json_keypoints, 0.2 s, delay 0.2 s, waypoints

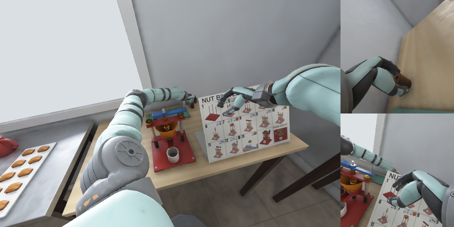R 427 242 1108, -32 39 -86, 54 82 17, 26, tips 13 20 105, 20 59 105, 6 59 105. L 606 575 870, 22 2 -98, -97 -11 -22, 40, tips 13 -13 105, 17 -66 105, 3 -66 105. Base. Head 55 35. Camera 119 76 1366, 39 67 -63, 81 -57 -12
{"right": {"points": [466.2, 195.2, 1211.6, 414.8, 223.3, 1104.4, 439.8, 261.5, 1112.4], "thumb": [13.0, 19.7, 104.6], "index": [20.4, 58.7, 105.3], "middle": [5.8, 58.6, 105.2]}, "left": {"points": [579.0, 572.7, 987.3, 576.3, 571.8, 863.6, 634.7, 578.3, 876.9], "thumb": [12.6, -12.8, 104.6], "index": [17.5, -65.6, 105.4], "middle": [3.4, -65.9, 105.1]}, "base": [0.0, 0.0, 0.000], "head": [0.961, 0.605]}

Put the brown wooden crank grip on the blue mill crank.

{"right": {"points": [466.0, 194.7, 1211.3, 414.6, 222.9, 1104.0, 439.5, 261.0, 1112.1], "thumb": [13.0, 19.8, 104.6], "middle": [5.8, 58.0, 105.2]}, "left": {"points": [579.2, 571.3, 987.5, 579.3, 571.6, 864.5, 631.5, 577.7, 876.4], "thumb": [12.6, -16.9, 104.6], "index": [17.5, -61.6, 105.4], "middle": [3.4, -61.9, 105.1]}, "head": [0.949, 0.602]}
